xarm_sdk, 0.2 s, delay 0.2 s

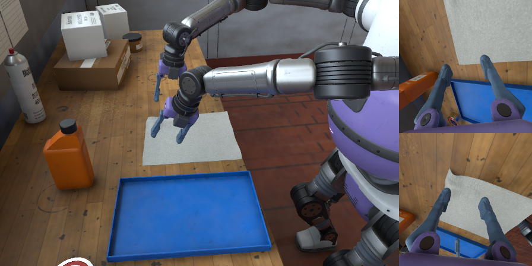R 676 -217 92, 19 6 -98, -98 0 -19, 60. L 691 -10 95, 38 -25 -89, -92 0 -39, 60. Camera 709 722 645, -12 -79 -60, -99 15 0
right.set_servo_cartesian([675.9, -217.4, 91.5, -168.8, 3.6, -89.4])
right.set_gripper_position(508)
left.set_servo_cartesian([691.2, -10.1, 94.9, -156.2, -13.2, -96.0])
left.set_gripper_position(514)

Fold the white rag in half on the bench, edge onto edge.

right.set_servo_cartesian([623.5, -210.3, 102.0, -178.2, 3.9, -90.1])
left.set_servo_cartesian([625.6, -18.2, 101.3, -176.8, -12.2, -90.7])
